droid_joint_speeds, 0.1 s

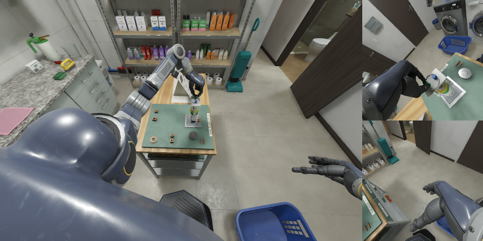R joints 68 34 -47 125 43 -103 61, 436 -262 300, 17 57 -80, 79 -57 -23, 96, tips 15 -12 123, 21 106 124, 4 106 125, -13 107 122, -28 104 102. L joints 36 67 -44 52 79 -94 -70, 601 247 257, 1 -2 -100, -25 97 -2, 0, tips 15 -38 124, 16 -61 125, 7 -45 63, -10 -43 56, -22 -42 51. Torso joints 735. Head 32 53. Camera 103 33 728, 50 32 -80, 53 -85 -1

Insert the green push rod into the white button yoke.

[0.00, 0.00, 0.00, 0.00, 0.00, 0.00, 0.00, 0.00, 0.000, 0.000, 0.000, 0.000, 0.000, 0.000, 0.000, 0.000, 0.000, 0.000, 0.000, 0.000, 0.000, 0.000, 0.000, 0.01, -0.04, 0.00, -0.03, -0.01, 0.03, -0.06, 1.00, 0.000, 0.000, 0.000, 0.000, 0.000, 0.000, 0.000, 0.000, 0.000, 0.000, 0.000, 0.000, 0.000, 0.000, 0.000, 0.000, 0.00, 0.00]
